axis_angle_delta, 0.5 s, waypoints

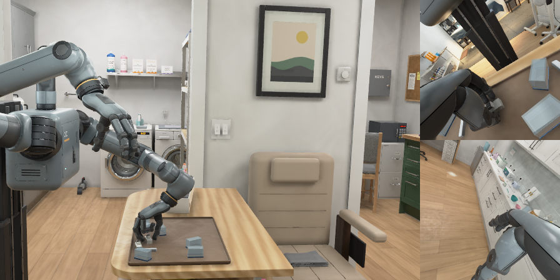R 349 -453 1261, 0 1 -100, 83 -56 0, 96, tips 17 -13 122, 29 106 123, 6 107 125, -18 107 121. L 392 1 885, -5 0 -100, 97 26 -5, 28, tips 17 -25 124, 26 -69 125, 6 -69 124, -13 -40 67. Base. Camera 520 -1507 1424, 5 99 -13, 100 -5 3

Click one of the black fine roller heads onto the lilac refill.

right position: 0.0 0.0 0.0; thumb: 0.0 0.0 0.0
left position: -0.1 -0.1 -0.4; rotation: -0.65 -0.74 -0.17 0.2; gripper: 2.1; thumb: 0.0 -0.6 0.0; index: 0.0 0.4 0.0; middle: 0.0 0.3 0.0; ring: 0.0 0.0 0.0
